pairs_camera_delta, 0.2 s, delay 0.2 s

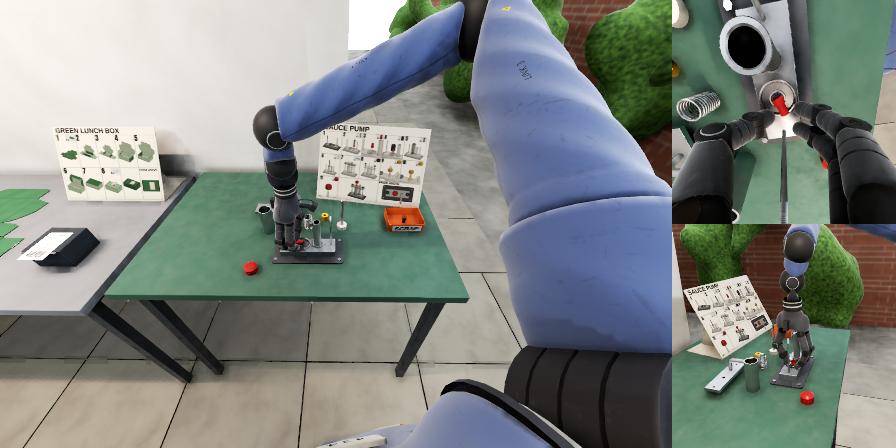R -132 49 764, 0 74 67, -23 65 -72, 24, tips 0 -24 177, 15 22 178, -15 23 178. Camera 609, 0 -74 -67

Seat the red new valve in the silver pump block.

position x=+1 y=+1 z=+0 rotation rx=-0.2 ry=+0.1 rz=+0.1 grip=-8 thumb thumb_x=+0 thumb_y=+4 thumb_z=+0 index index_x=+0 index_y=-4 index_z=+0 middle middle_x=+0 middle_y=-4 middle_z=+0
